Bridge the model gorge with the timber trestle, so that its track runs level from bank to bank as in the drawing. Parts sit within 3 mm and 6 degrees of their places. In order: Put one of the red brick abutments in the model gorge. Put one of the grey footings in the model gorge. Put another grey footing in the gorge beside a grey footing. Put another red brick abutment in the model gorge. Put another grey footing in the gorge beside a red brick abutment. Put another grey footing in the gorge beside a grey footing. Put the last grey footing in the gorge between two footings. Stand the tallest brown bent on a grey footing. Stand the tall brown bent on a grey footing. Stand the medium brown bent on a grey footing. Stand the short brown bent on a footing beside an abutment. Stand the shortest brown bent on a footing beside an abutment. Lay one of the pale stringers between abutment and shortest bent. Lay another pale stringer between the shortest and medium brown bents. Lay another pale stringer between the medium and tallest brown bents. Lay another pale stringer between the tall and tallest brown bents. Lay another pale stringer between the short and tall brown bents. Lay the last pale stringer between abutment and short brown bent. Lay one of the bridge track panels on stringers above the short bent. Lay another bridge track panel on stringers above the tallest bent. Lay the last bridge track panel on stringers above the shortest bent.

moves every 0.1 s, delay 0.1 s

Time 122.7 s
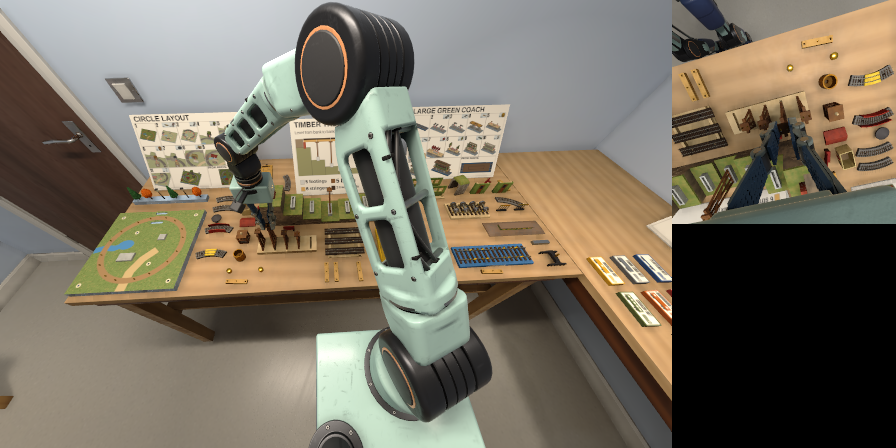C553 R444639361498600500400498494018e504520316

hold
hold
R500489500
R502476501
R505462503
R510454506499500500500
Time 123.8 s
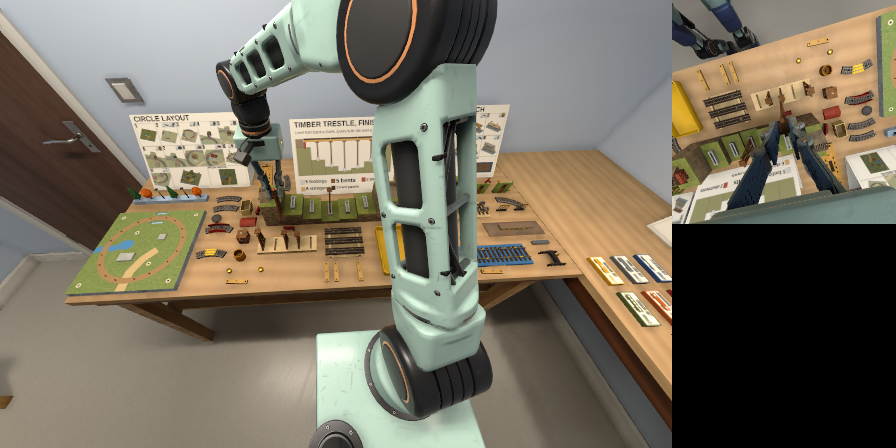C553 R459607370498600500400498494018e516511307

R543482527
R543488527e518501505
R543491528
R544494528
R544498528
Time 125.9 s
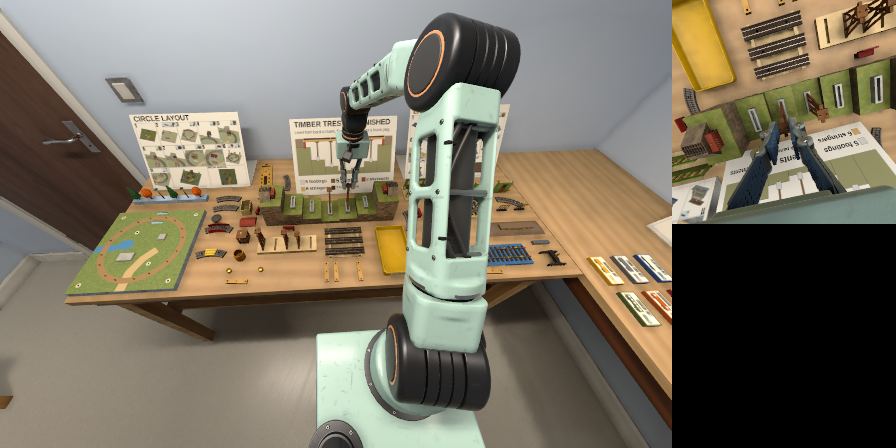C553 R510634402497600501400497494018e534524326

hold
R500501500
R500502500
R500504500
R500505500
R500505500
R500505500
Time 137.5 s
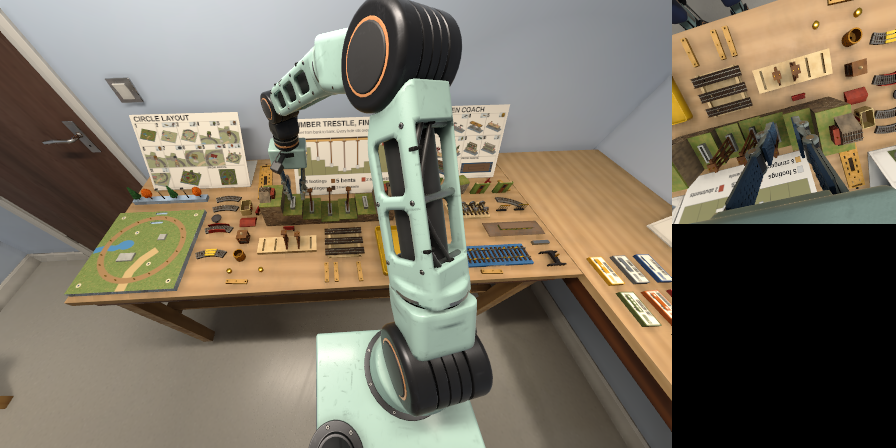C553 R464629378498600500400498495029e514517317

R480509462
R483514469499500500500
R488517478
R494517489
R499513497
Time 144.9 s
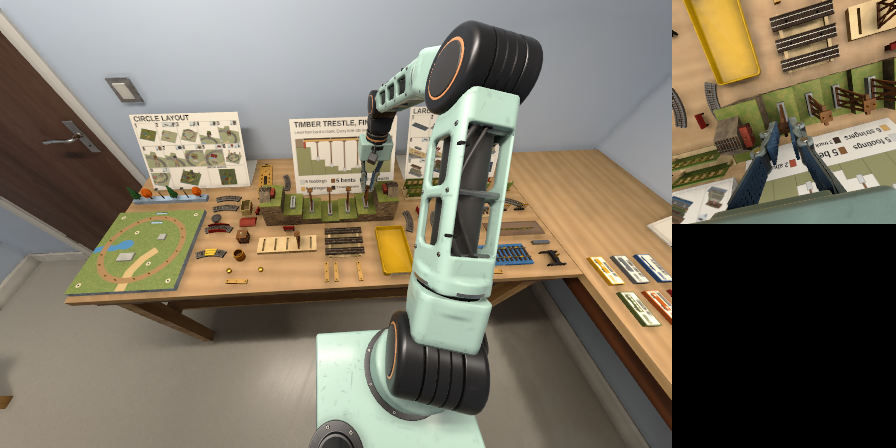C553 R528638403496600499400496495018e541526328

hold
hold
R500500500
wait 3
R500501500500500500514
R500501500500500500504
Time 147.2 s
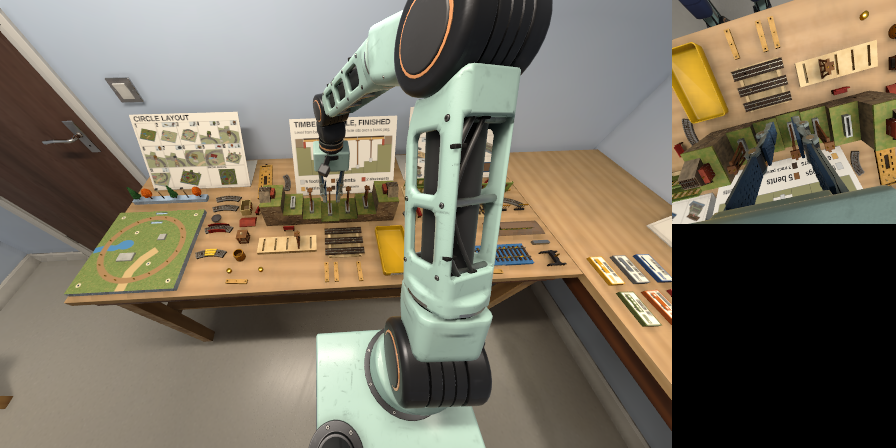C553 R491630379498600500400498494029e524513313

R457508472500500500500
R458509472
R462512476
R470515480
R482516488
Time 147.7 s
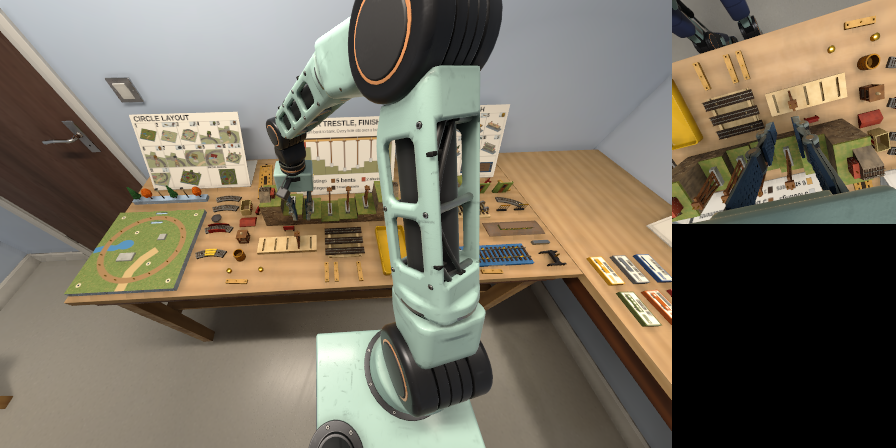C553 R468636364499600500400499495029e514514311

R494516496
R499510500
hold
R500500500
hold
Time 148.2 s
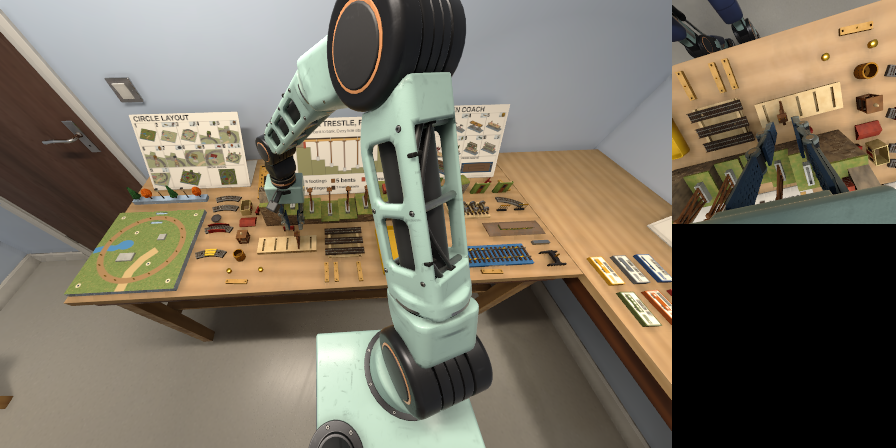C553 R465641362498600500400498495029e512515313

hold
R501506498
R501512497
R501517499
R500518500e498508510
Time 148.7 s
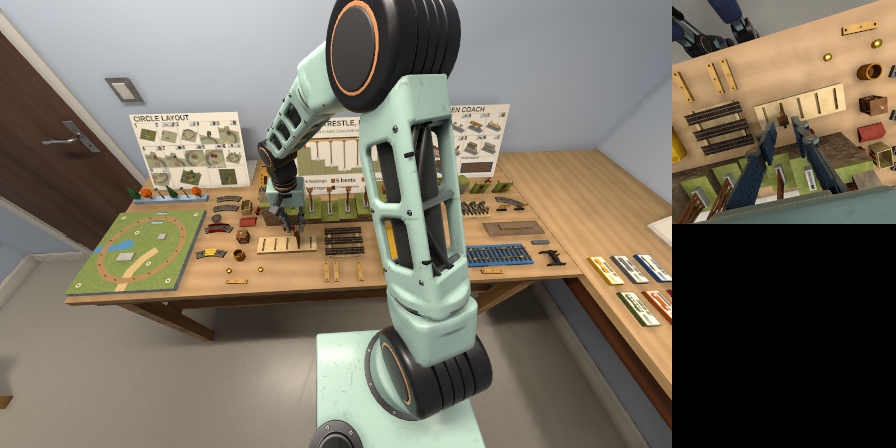C553 R465646362498600499400498495029e511517315

R500517500
R500514500
R500509500
R500505500
hold
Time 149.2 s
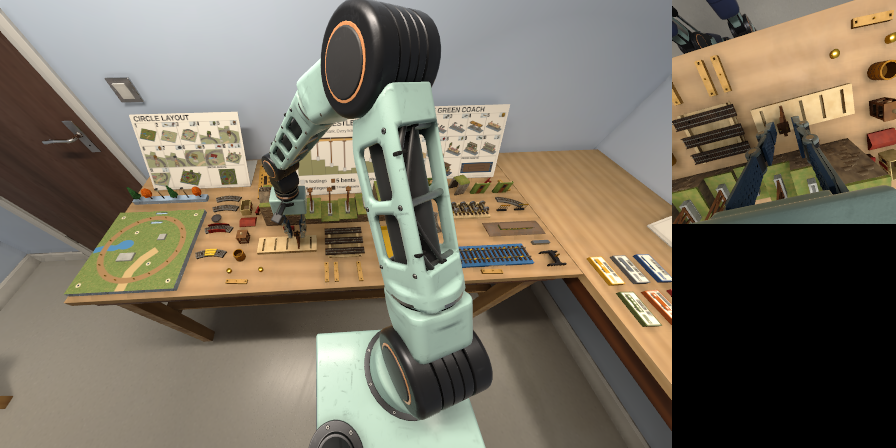C553 R465653361498600499400498495029e510520318

hold
R500499500501500500485
hold
R500500500
hold
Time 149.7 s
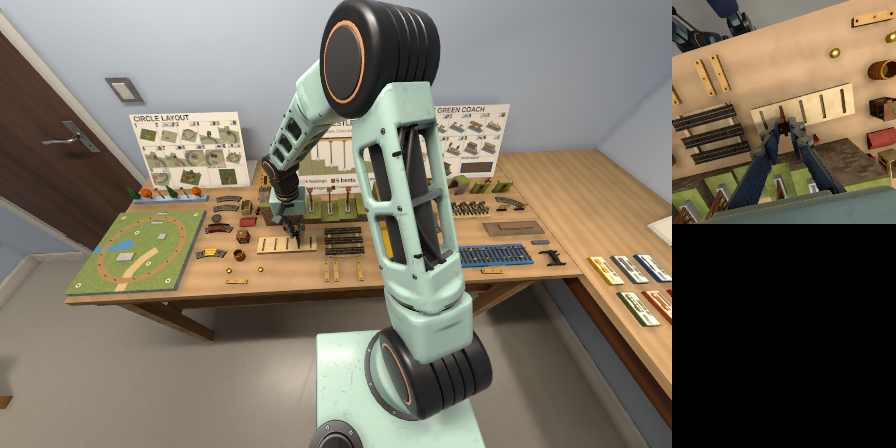C553 R465653362498600500400498495018e510520318

R500499500
R500494500500500500495
R500489500
R500489500
R500493500
R500497500
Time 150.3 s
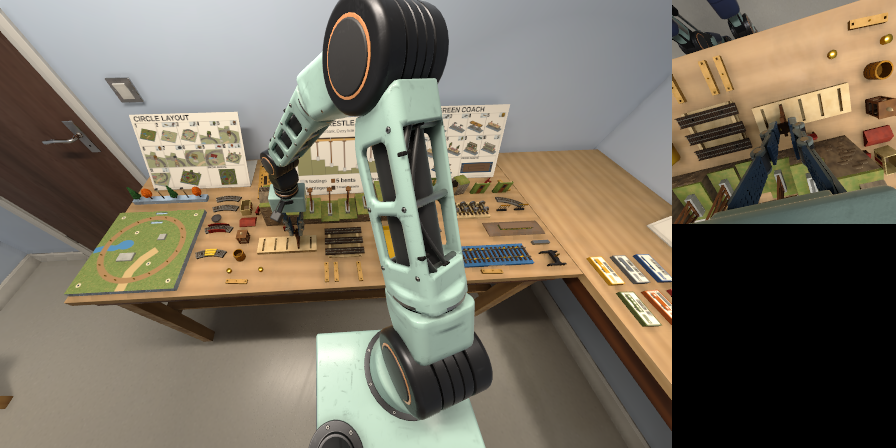C553 R465648362498600500400498495018e511518316

hold
hold
R500490500
R499479501
R499467505
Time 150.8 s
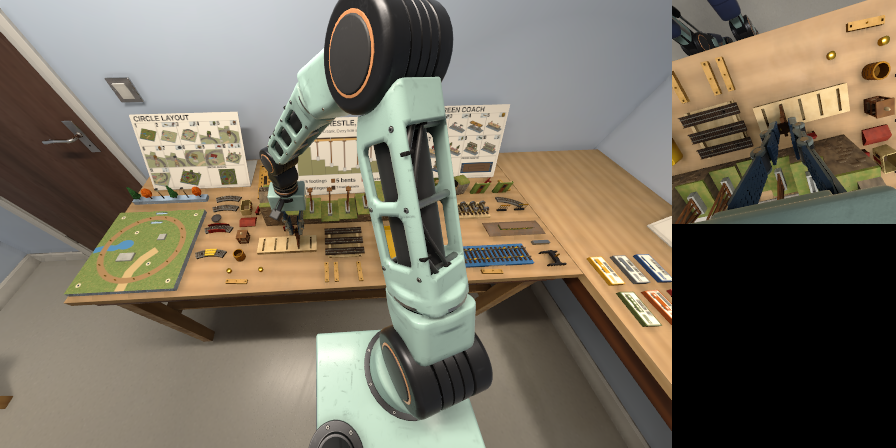C553 R465645361498600500400498495018e512516313

R498461512
R496462522499500500500
R493468531
R492480540499500501500
R491491545
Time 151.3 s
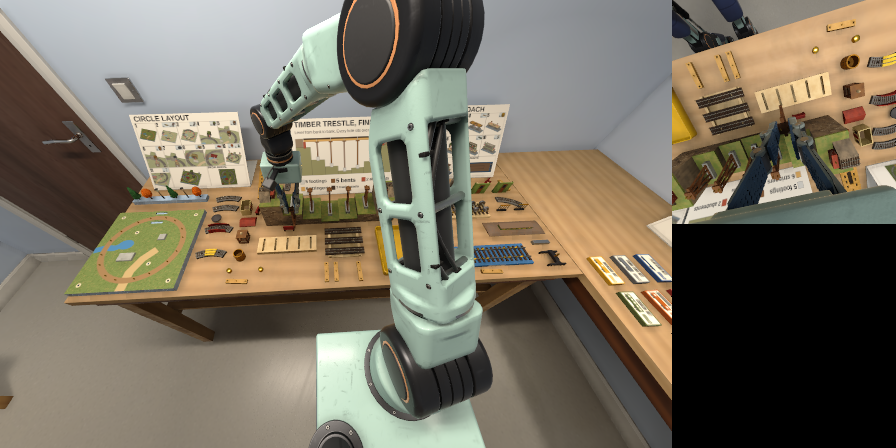C553 R463626373498600500400498494018e514516315

R491500547
R490504546
R492510539502500501500
R494514531
R496515517
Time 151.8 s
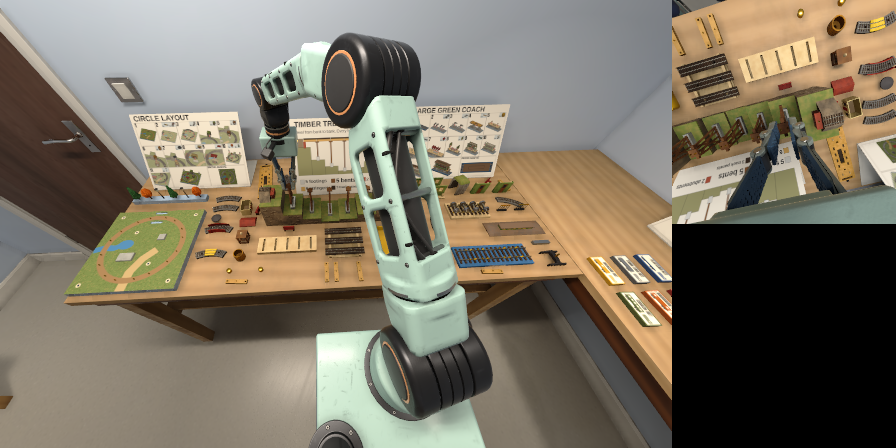C553 R459628396497600499400496495018e508531329

R498515506
R500509500
hold
hold
hold
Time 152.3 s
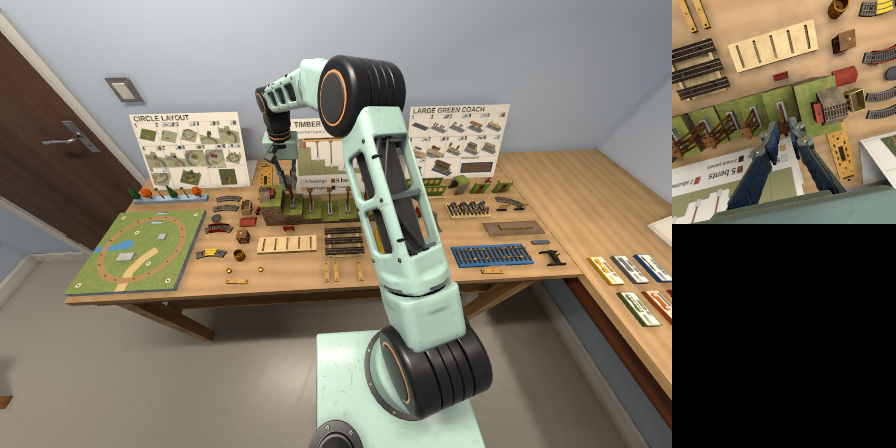C553 R458632399496600500400496495018e508533331

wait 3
R500502500
R500504500
R500505499
R500505499
R501505499
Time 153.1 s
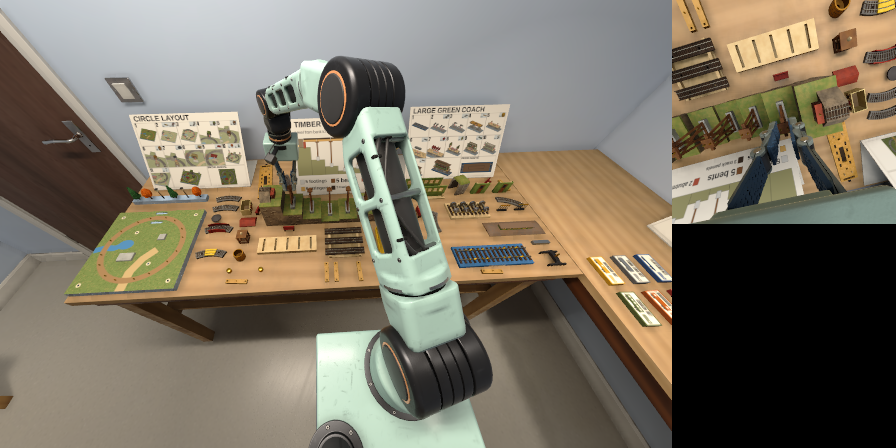C553 R458634399496600500400496495018e507534331

R501505500
R500505500
R500506500
R500506500
R500504500
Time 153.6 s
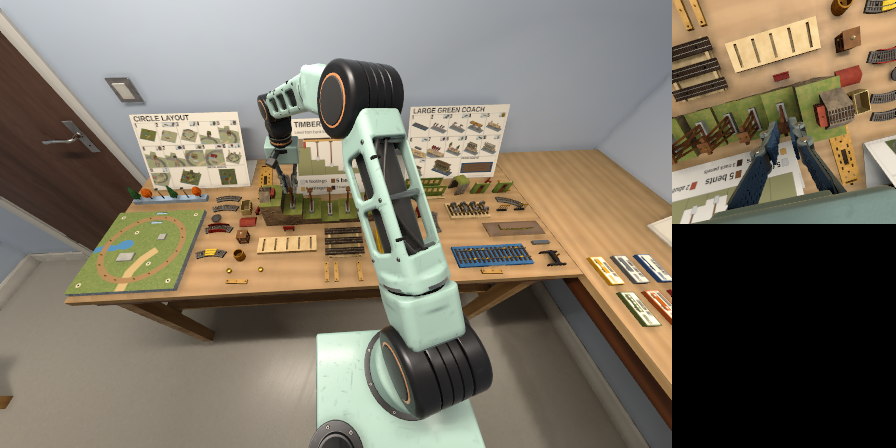C553 R458637399496600500400496495018e507535332

hold
hold
hold
R500501500500499500514
R500501500500499500504
R500501500
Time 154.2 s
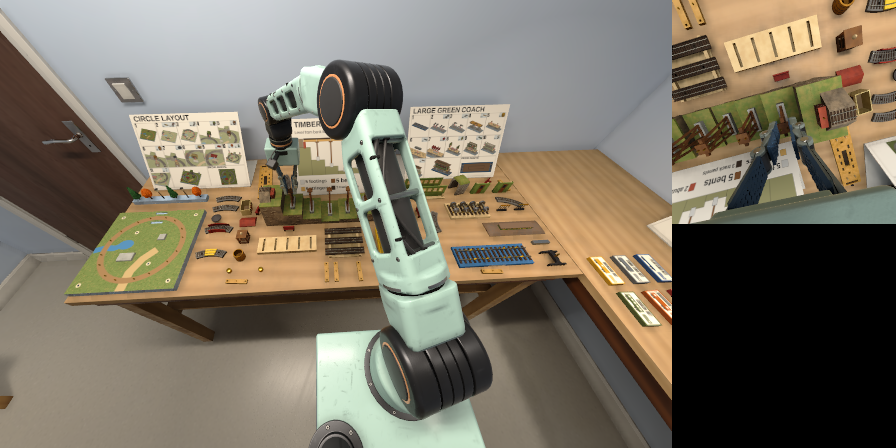C553 R458638399496600500400496494024e507535332

hold
hold
hold
R500494500
R500483500
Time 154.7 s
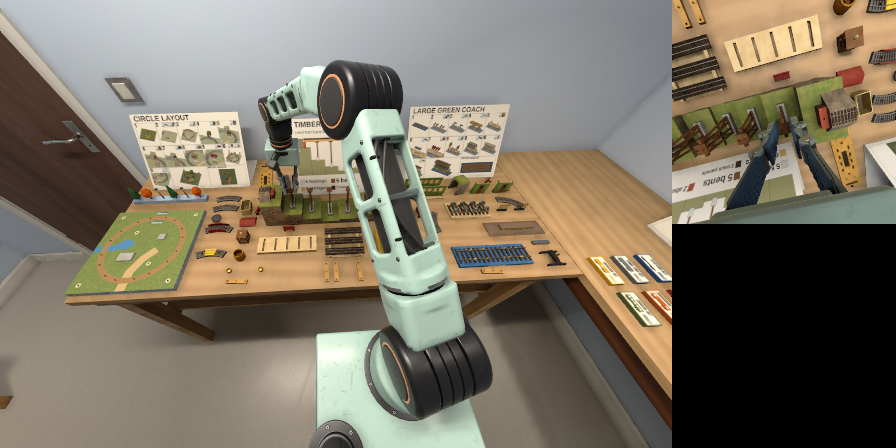C553 R458638399496600500400496494022e507534331

R495478492500497500500e504490494
R488482478500491500500
R481491466500485499505
R477500460500481499500
R476506458500478499500
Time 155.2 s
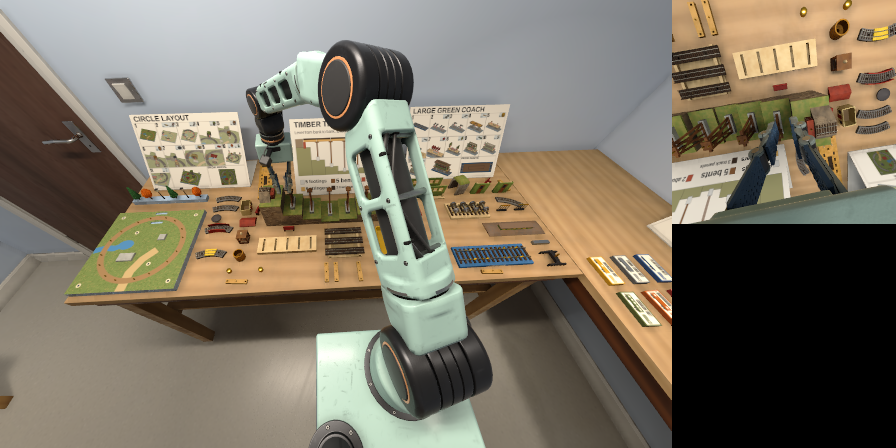C553 R452630388497600500403497477027e507527325

R477509459500477500497
R477510460500476500500
R479509462500476499500
R479510463500476499500
R479510463500476500500
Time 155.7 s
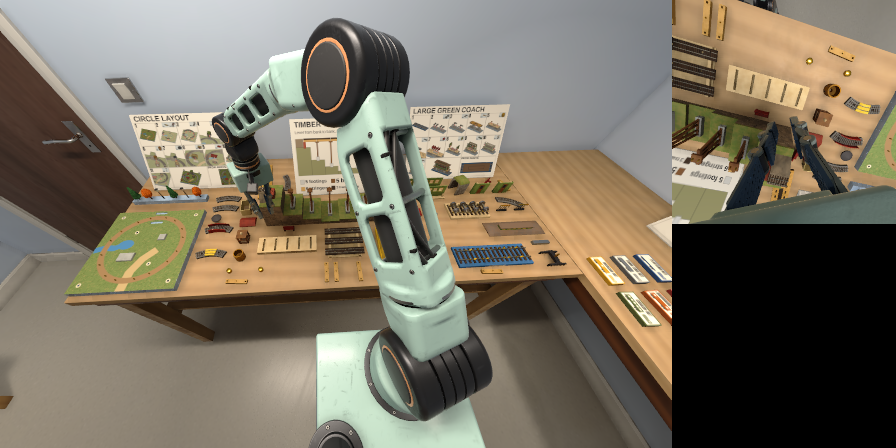C553 R439635366498600500422498437024e503523320

R479510463500476500500
R480510463500476500500
R480511463500476500500
R478513462500476500500
R478516461500477499500
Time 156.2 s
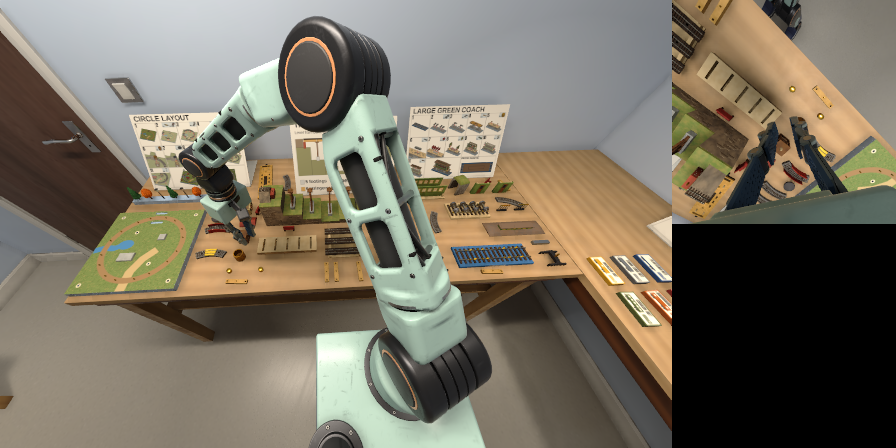C553 R428641345498600500459499409024e497524317

R478520460499478499500e483512501
R480523465499480500500
R485526474500484500500
R491525484500490500500
R496521493500495500500
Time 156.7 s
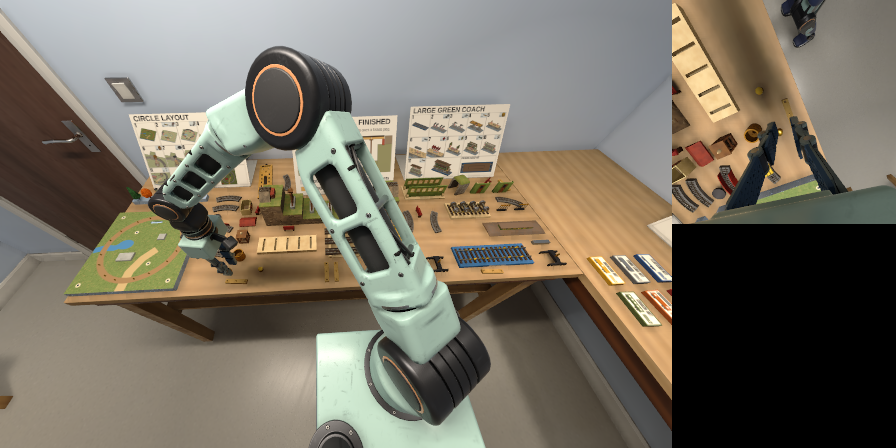C553 R418653327499600500495500400024e487531317

R500513499
R500506500
hold
hold
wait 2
R502507499
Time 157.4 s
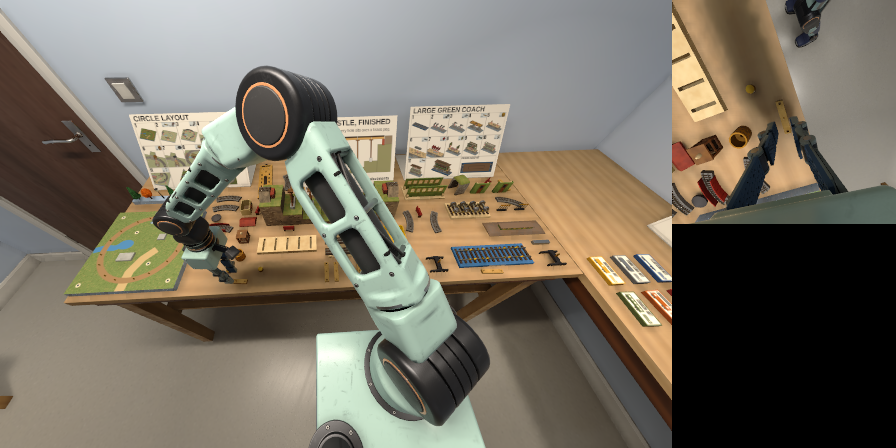C553 R417658326499600499497499400024e486533318

R503515499
R502520500
R501520501
R500514500
R500507500
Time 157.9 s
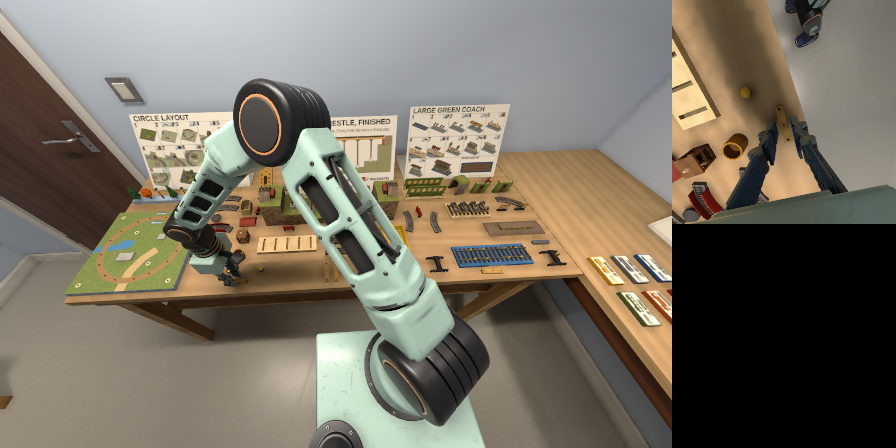C553 R418666326499600499497499400024e483537319

R500503500
hold
hold
R500500500500499500485
hold
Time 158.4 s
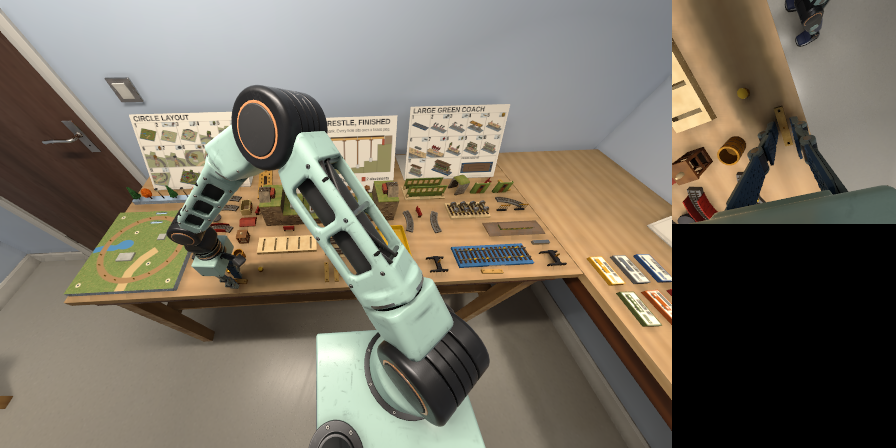C553 R418667326499600499497499400023e482538320

hold
hold
R500499500
R500495500500500500495
R500491500
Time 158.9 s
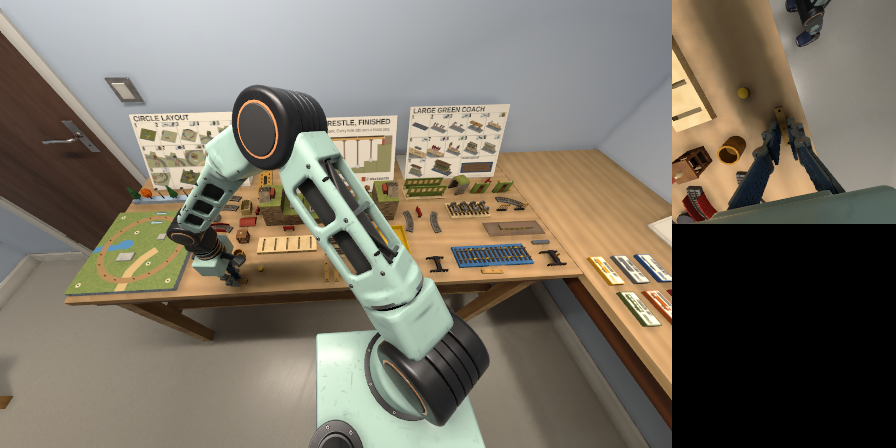C553 R418666326499600499498499400013e483537319

R501492499
R501495500
R500497500
hold
hold
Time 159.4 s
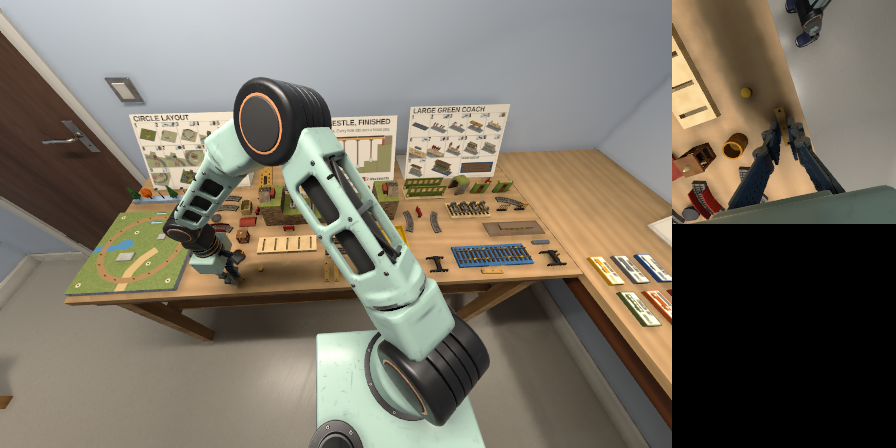C553 R418664326499600499498499400013e484535319

hold
R500489501
R501476503
R504464509
R507459517500499500500
R511460527
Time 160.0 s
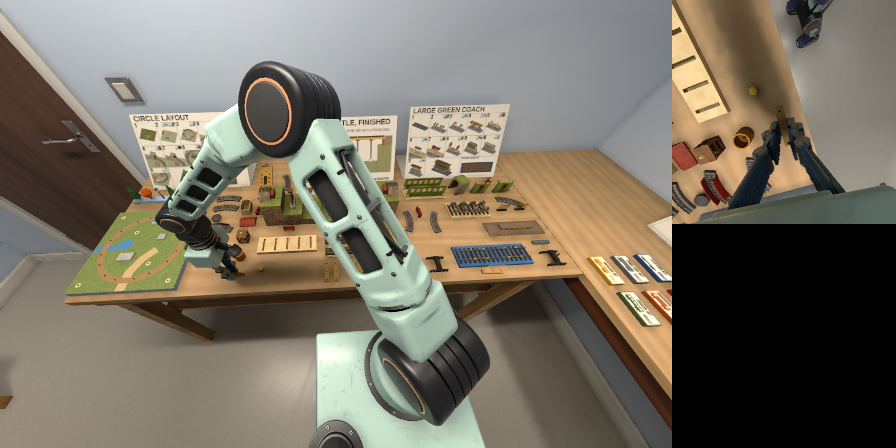C553 R419652329499600500498500400013e491528317

R515465534499499500500
R517472539499498500500e523496511
R518477542500498499500e520500513
R519482545500498499500
R519486546
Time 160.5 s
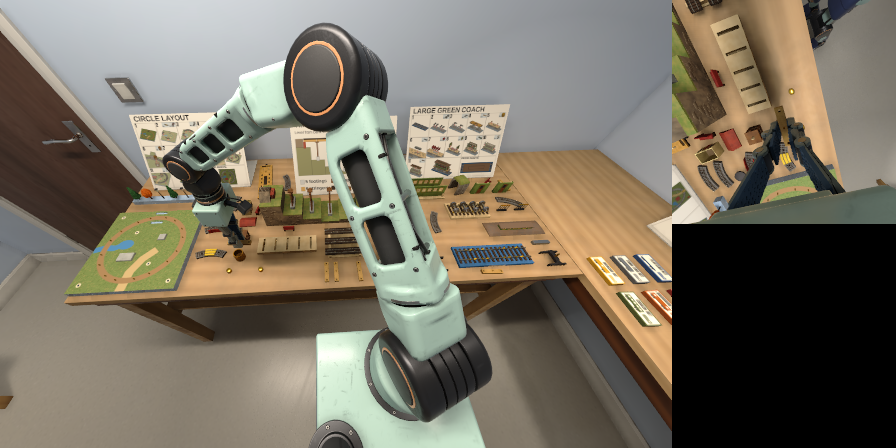C553 R428635349498600499501499400013e503526322

R520488547500499500500
R520489546500498500500
R520490547501498499500
R520490547501498499500
R520491546
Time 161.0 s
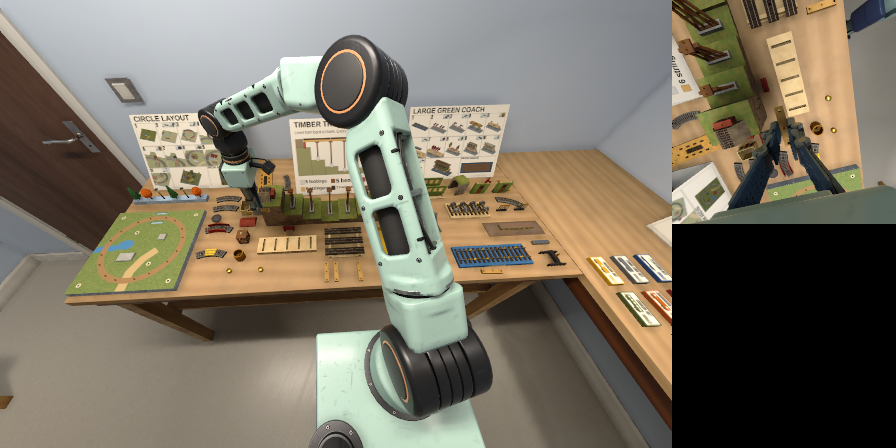C553 R439629375499600499505499400013e509532330

R520493547501499500500
R517498542501499500500
R515503536
R509509522
R504513508
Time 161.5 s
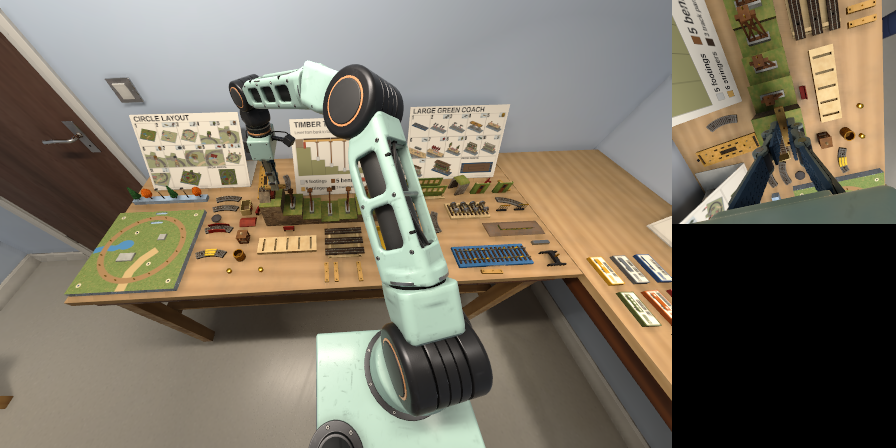C553 R449628398499600499506499400013e510541337

R500509501501499500500
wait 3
R500500500
hold
hold
R500501500
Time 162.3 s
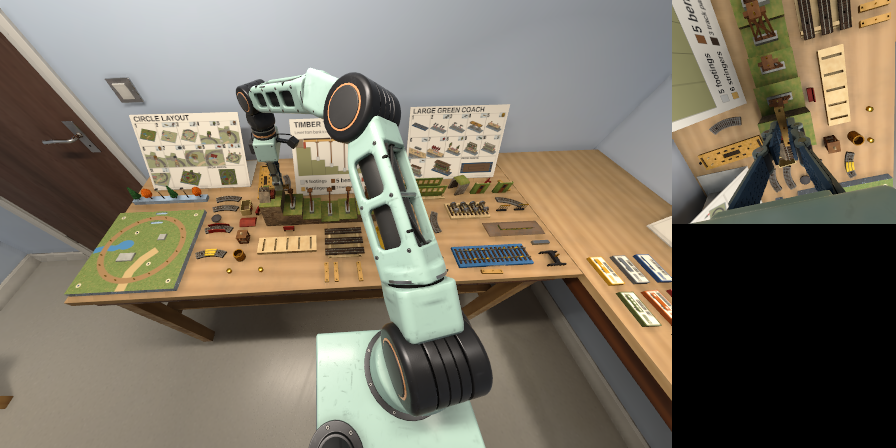C553 R449631398499600500507500400013e510542337

R500503501500501500500
R501505501
R500506500
R500505500
R500503500
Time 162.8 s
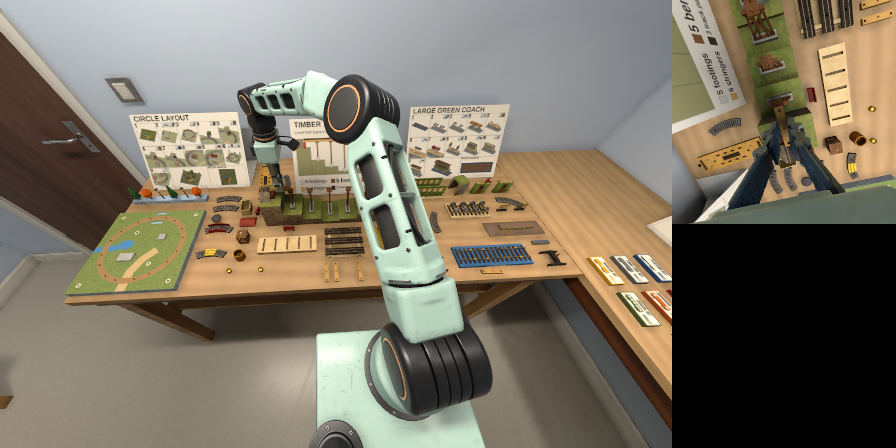C553 R450633399499600499506500400013e509543338

R500503500
R500504500
R500505500
hold
R500501500
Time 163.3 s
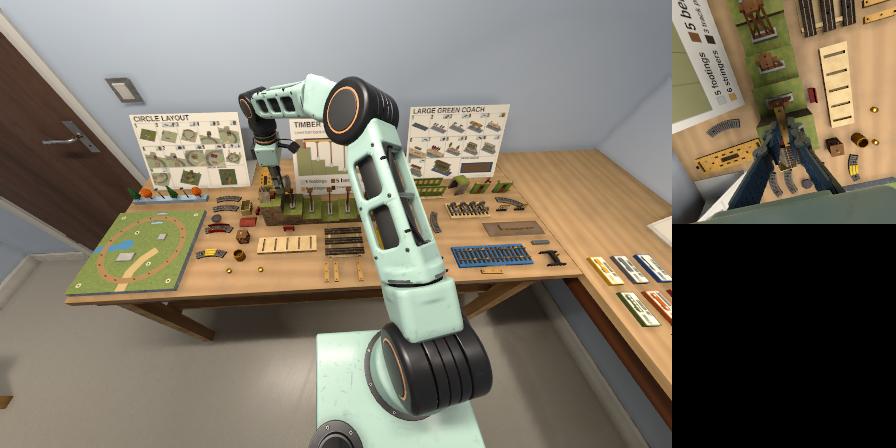C553 R450635399499600499506500400013e509543338

hold
hold
R500500500500500500514
R500500500500500500508
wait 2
R500495500500501500500
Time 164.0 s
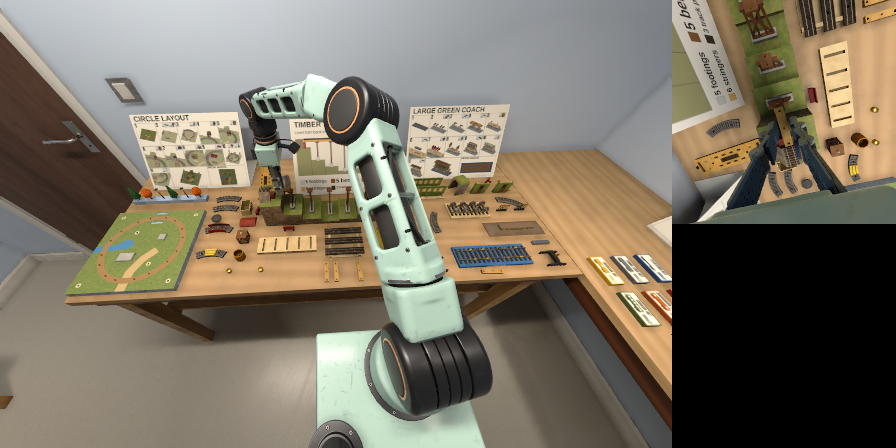C553 R450635399499600499506500400021e509543338

R501484499500502500500
R507480490500507500497
R517484474500514500507e520470485
R524493464499520500500
R526501462499523500500
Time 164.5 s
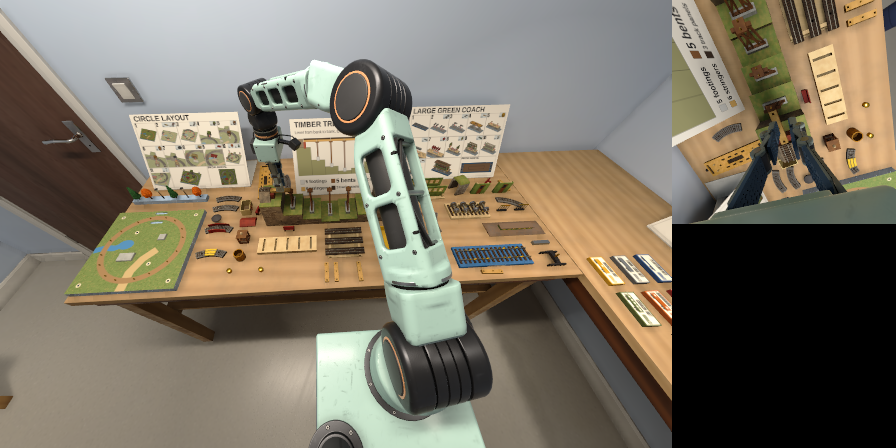C553 R454628391499600500491500400018e517531331

R525507463499524500500
R523509465499524500500
R522510467499524500500
R520511468499524500500
R520511469499524499500
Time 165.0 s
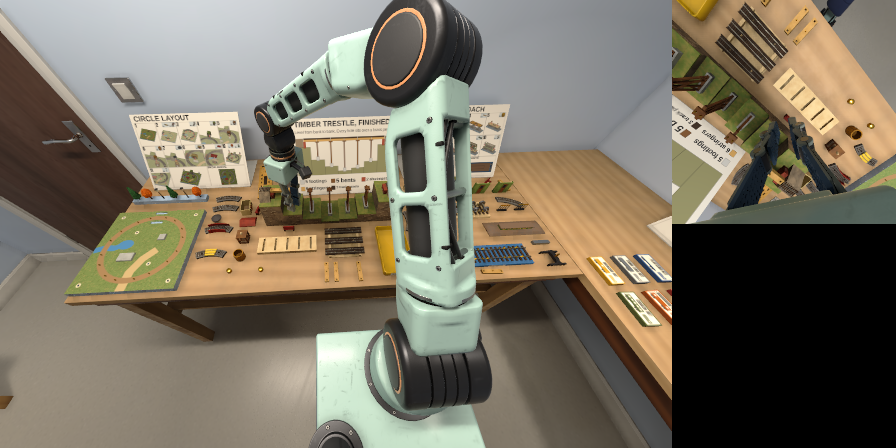C553 R467632371498600500447499415019e523517318

R520511470499523499500
R520511470499523500500
R520511469499524500500
R520513468499524500500
R520514468499523500500
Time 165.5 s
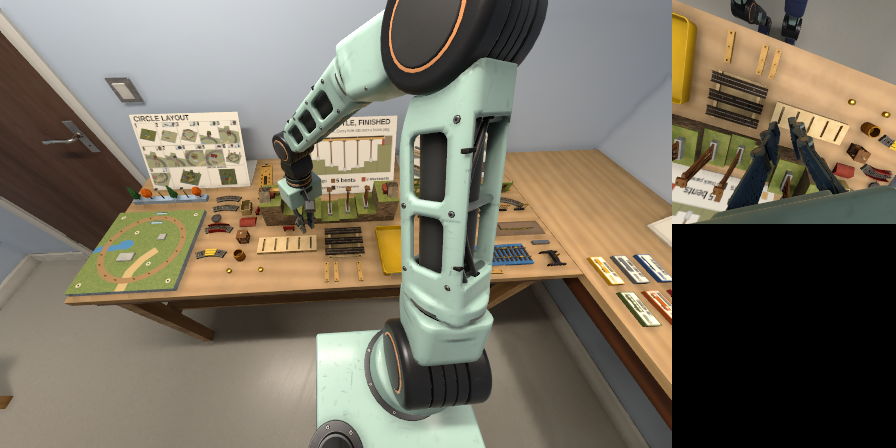C553 R478639354499600500415499447018e523509306

R522517467499523500500
R522521466499523499500
R520525469499521499500
R515527476500517500500
R510526486500512500500
